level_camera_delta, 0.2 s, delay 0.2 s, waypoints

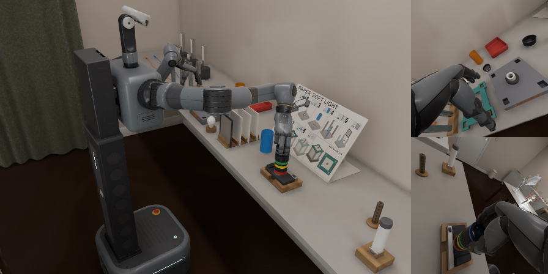R 309 738 1166, 0 100 1, -22 1 -98, 48, tips 17 14 124, 26 77 125, 6 79 125, -14 43 57. L -85 732 1812, 0 100 0, -84 0 -54, 96, tips 17 13 122, 29 -106 123, 6 -107 125, -18 -107 121. Base. Camera 902, 0 51 86, 100 0 0

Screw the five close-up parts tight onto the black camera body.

R498501501500482501504t500497500i500503500m500503500r500500500 L500500499 B500500500
